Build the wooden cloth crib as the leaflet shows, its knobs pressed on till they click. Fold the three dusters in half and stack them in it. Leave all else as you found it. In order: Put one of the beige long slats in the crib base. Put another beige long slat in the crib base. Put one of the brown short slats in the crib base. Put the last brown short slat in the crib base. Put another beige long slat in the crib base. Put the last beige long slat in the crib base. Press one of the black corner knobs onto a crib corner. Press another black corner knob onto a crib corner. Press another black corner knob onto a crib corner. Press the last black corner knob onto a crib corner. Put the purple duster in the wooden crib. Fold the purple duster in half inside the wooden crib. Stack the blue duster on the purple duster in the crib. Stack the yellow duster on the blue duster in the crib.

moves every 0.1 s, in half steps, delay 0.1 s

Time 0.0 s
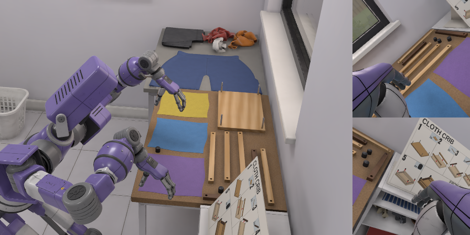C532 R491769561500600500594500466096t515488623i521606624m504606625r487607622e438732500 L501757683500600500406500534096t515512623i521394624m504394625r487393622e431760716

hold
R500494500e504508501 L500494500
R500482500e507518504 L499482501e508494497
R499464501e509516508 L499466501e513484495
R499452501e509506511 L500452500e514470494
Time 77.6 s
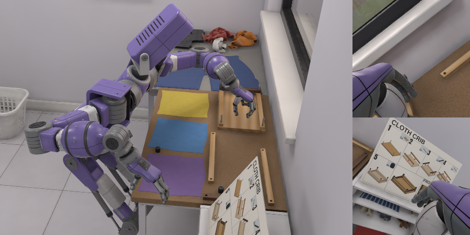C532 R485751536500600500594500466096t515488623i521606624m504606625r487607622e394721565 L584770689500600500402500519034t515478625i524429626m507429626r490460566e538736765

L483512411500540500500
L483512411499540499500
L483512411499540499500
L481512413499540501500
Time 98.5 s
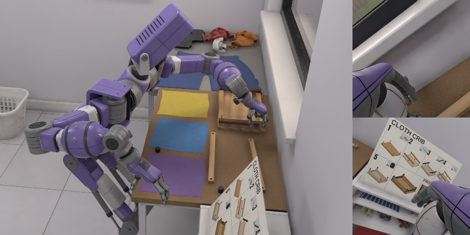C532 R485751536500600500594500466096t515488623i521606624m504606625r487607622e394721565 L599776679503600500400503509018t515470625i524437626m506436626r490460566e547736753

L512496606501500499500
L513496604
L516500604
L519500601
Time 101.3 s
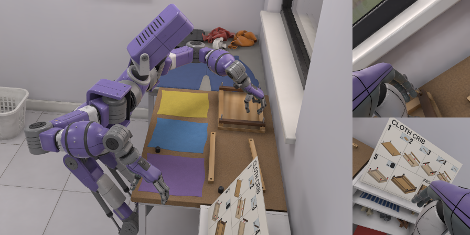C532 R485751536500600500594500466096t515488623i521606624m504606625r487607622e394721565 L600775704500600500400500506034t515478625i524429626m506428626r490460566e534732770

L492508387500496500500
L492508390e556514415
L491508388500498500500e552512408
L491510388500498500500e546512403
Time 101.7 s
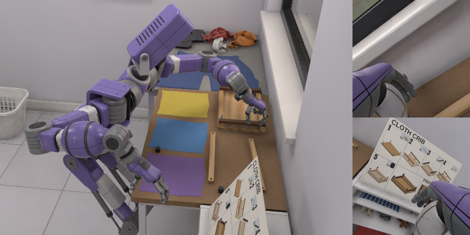C532 R485751536500600500594500466096t515488623i521606624m504606625r487607622e394721565 L598776682500600500400500503034t515478625i524429626m506428626r490460566e547736753

L491520391500498500500e538520403
L494528394e529518403
L494538397500498500500e521522406
L495544401e514524408
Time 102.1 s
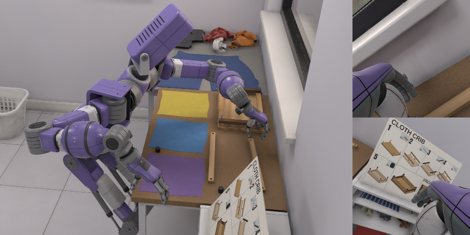C532 R485751536500600500594500466096t515488623i521606624m504606625r487607622e394721565 L596780660500600500400500502034t515478625i524429626m506428626r490460566e555740734

L497546417e505524422
L499542432e502520438
L498538459
L498534479
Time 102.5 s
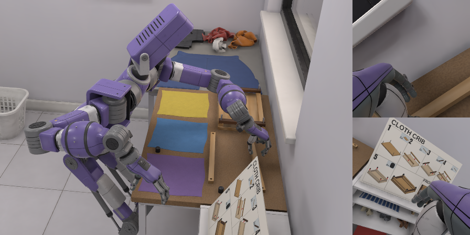C532 R485751536500600500594500466096t515488623i521606624m504606625r487607622e394721565 L596788642500600500400500501034t515478625i524429626m506428626r490460566e557744717

L500520494
hold
hold
hold
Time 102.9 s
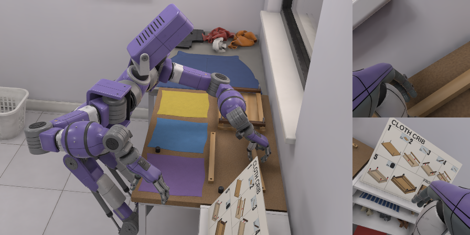C532 R485751536500600500594500466096t515488623i521606624m504606625r487607622e394721565 L596793639500600500400500501034t515478625i524429626m506428626r490460566e556746714

L500502500
L500506500
L500512500
L500516500
L500518500
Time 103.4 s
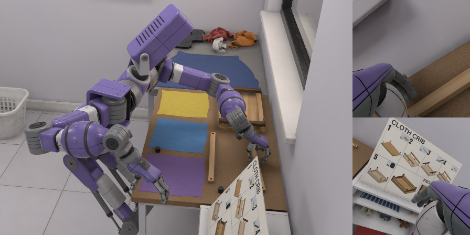C532 R485751536500600500594500466096t515488623i521606624m504606625r487607622e394721565 L596794639500600500400500501034t515478625i524429626m506428626r490460566e556747714

L500516500499502499500
L500514500
L500510500
hold
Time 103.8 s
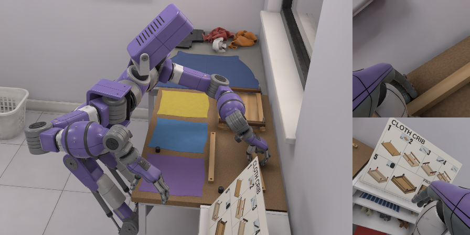C532 R485751536500600500594500466096t515488623i521606624m504606625r487607622e394721565 L596798639500600500400500502034t515478625i524429626m506428626r490460566e555749714

hold
hold
Lt500493500i500506500m500506500
hold
Li500506500
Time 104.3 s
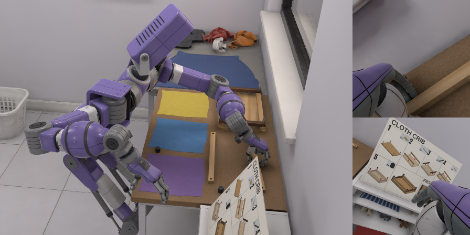C532 R485751536500600500594500466096t515488623i521606624m504606625r487607622e394721565 L596798639500600500400500502029t515475625i524431626m506431626r490460566e555749714

Lt500494500i500506500m500506500
Lt500495500i500506500m500506500
Li500504500m500506500
Lt500495499i499503499m500502499
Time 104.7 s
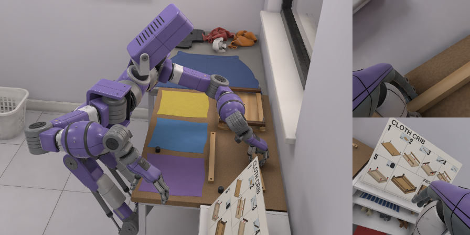C532 R485751536500600500594500466096t515488623i521606624m504606625r487607622e394721565 L596798639500600500400500502019t515471625i524437626m507437626r490460566e555749714

Lt501487496i499505498m499504497r500500498
L500502500t502480493i498508497m499507496r500500497
Lt502480493i498509497m499508496
Lt502480493i498511496m500510496r500500497
Lr500500497
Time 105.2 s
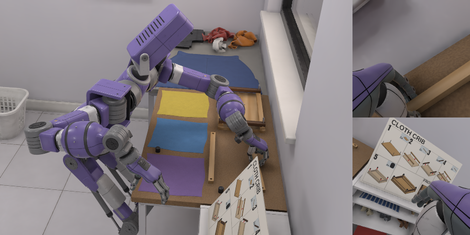C532 R485751536500600500594500466096t515488623i521606624m504606625r487607622e394721565 L596798639500600500400500502017t515469624i523437626m506437625r490460563e555749714

Li499511497
Lr500500497
hold
Lr500499497
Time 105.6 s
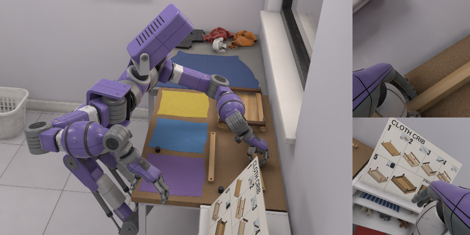C532 R485751536500600500594500466096t515488623i521606624m504606625r487607622e394721565 L596798639500600500400500502017t515469624i524437626m507437625r490459560e555749714

hold
hold
L500496500r500499498
L501492501
L501486501
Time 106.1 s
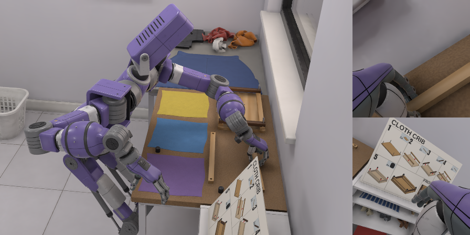C532 R485751536500600500594500466096t515488623i521606624m504606625r487607622e394721565 L596798639500600500400500502017t515469624i524438626m507437625r490458557e555749714

L500482503501498501500
L500480503
L499480501
L500484500
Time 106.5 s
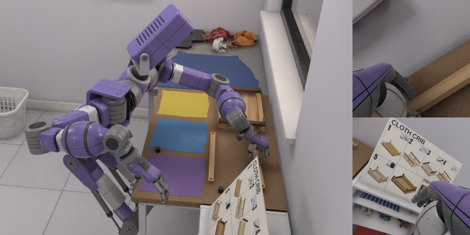C532 R485751536500600500594500466096t515488623i521606624m504606625r487607622e394721565 L596795639500600500400500501017t515469624i524438626m507437625r490458556e556748714

L501486501
L501492501
hold
hold
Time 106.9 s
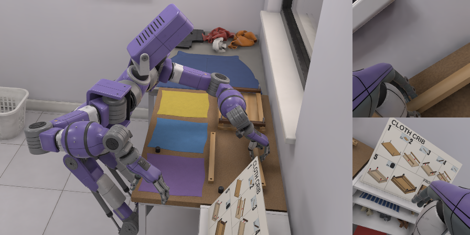C532 R485751536500600500594500466096t515488623i521606624m504606625r487607622e394721565 L596792640500600500400500501017t515469624i524438626m507437625r490458556e556746715

L499488504
L500474508500502500500e503482511
L500458514499504499500e505476521
L499450521499504499500e505474527
L499450541500504500500e502476544
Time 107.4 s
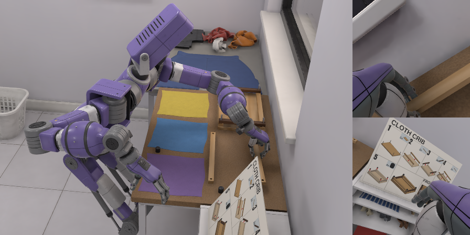C532 R485751536500600500594500466096t515488623i521606624m504606625r487607622e394720565 L596788641500600500400500502017t515469624i524438626m507437625r490458556e557744717

L503458561500504500500e497478561
L507472582e489486581
L509486589499502499500e482490588
L509492595500502500500
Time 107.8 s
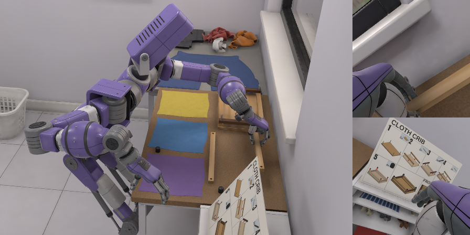C532 R485751536500600500594500466096t515488623i521606624m504606625r487607622e394721565 L596779652501600499400501505017t515469624i524438626m507437625r490458556e556740728

L509492592500504500500
L509490595
L509492595499502499500
L509492595
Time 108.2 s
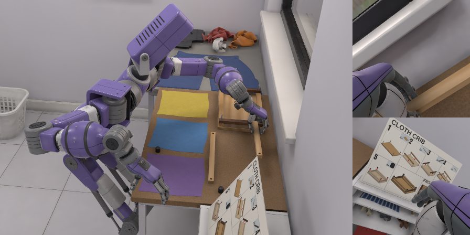C532 R485751536500600500594500466096t515488623i521606624m504606625r487607622e394721565 L598778672502600499400502507017t515469624i524438626m507437625r490458556e550738746

L509492595499502499500
L509492595e449476573
L510494593500502500500
L515494592
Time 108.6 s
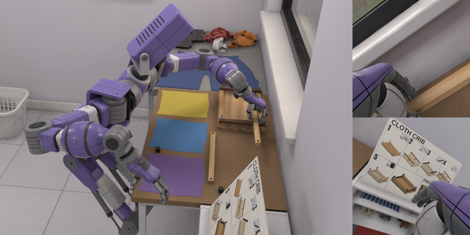C532 R485751536500600500594500466096t515488623i521606624m504606625r487607622e394721565 L600776691503600498400503508017t515469624i524438626m507437625r490458556e540735762

L516498593
L517500592
L519500593
L522502593
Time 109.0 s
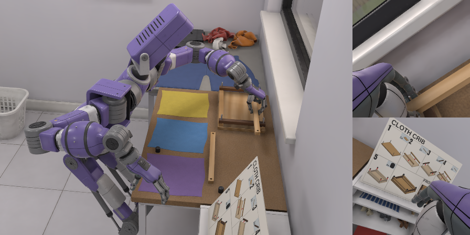C532 R485751536500600500594500466096t515488623i521606624m504606625r487607622e394720565 L603776710502600498400502509017t515469624i524438626m507437625r490458556e530731773

L522502593
L520502592
L520500592499500499500
L517500580
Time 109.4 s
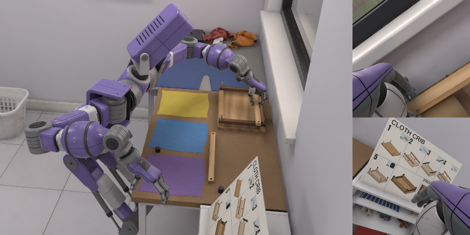C532 R485751536500600500594500466096t515488623i521606624m504606625r487607622e394720565 L607776729502600498400502508017t515469624i524438626m507437625r490458556e522728779

L514502566
L511502549
L508500535
L503500520
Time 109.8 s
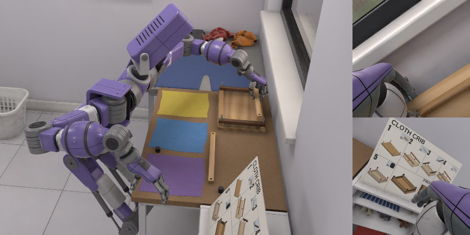C532 R485751536500600500594500466096t515488623i521606624m504606625r487607622e394720565 L610776743503600497400503509017t515469624i524438626m507437625r490458556e518727781

L502500507
hold
hold
L507500498
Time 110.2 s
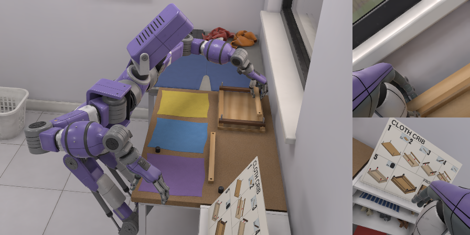C532 R485751536500600500594500466096t515488623i521606624m504606625r487607622e394720565 L611776745503600497400503509017t515469624i524438626m507437625r490458556e517726782

L515500495
L523502494
L525504494501500499500t503481494i498511496r500499500
L520502497
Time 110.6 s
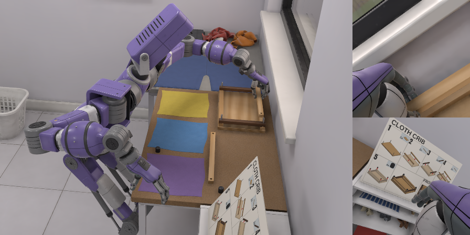C532 R485751536500600500594500466096t515488623i521606624m504606625r487607622e394720565 L614777745503600497400503509017t515469624i524438626m507437625r490458556e520728780

L513502498
L506502500
L503504500
L500504500
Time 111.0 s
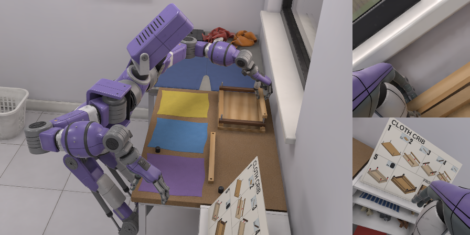C532 R485751536500600500594500466096t515488623i521606624m504606625r487607622e394720565 L617777744503600498400503509017t515469625i524438626m507437625r490457556e522729779

L499506499
L500506500
L499506501
L499508501
